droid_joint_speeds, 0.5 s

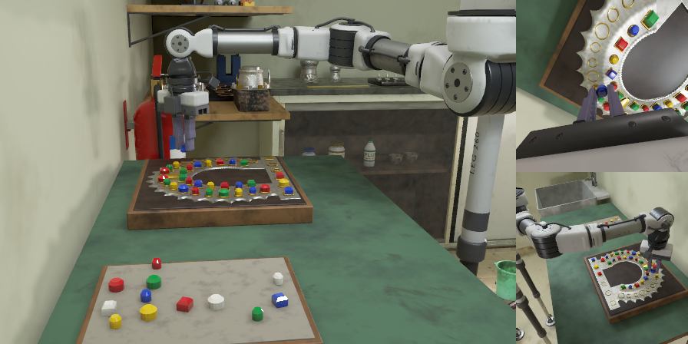R joints 79 97 -92 75 97 -90 -51, 697 -408 94, -1 0 -100, -72 69 1, 19. Torso joints 594. Base. Camera 743 753 364, -17 -94 -28, -98 18 1

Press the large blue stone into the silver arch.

[-0.03, -0.06, -0.02, -0.14, -0.05, 0.02, -0.10, 1.00, 0.000, 0.000, 0.000, 0.000]
